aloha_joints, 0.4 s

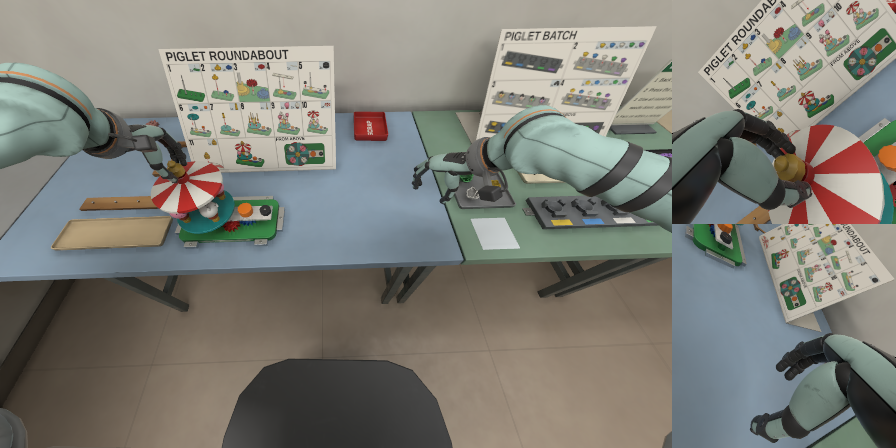R joints 61 72 -48 114 96 -65 27, 513 -196 122, 0 0 -100, 70 71 0, 51, tips 13 8 105, 20 71 105, 5 71 106. L joints 59 91 -41 123 91 -81 85, 503 316 190, 0 -6 -100, -99 -13 1, 32, tips 13 -17 105, 20 -61 106, 5 -62 105. Torso joints 192. Base. Head 1 46. Camera 169 2 517, 54 1 -84, 2 -100 0
[1.033, 1.597, -0.714, 2.141, 1.586, -1.415, 1.491, 0.39, 0.013, -0.017, 0.105, 0.020, -0.061, 0.106, 0.005, -0.062, 0.105, 1.064, 1.265, -0.834, 1.983, 1.678, -1.136, 0.463, 0.63, 0.013, 0.008, 0.105, 0.020, 0.071, 0.105, 0.005, 0.071, 0.106, 0.192, 0.000, 0.000, 0.000, 0.017, 0.803]

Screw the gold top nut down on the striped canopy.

[1.360, 1.402, -1.008, 2.131, 1.819, -2.198, 2.672, 0.38, 0.012, -0.018, 0.105, 0.020, -0.061, 0.106, 0.005, -0.062, 0.105, 1.064, 1.266, -0.834, 1.986, 1.677, -1.136, 0.465, 0.63, 0.012, 0.008, 0.105, 0.020, 0.070, 0.105, 0.005, 0.071, 0.106, 0.192, 0.000, 0.000, 0.000, 0.017, 0.803]
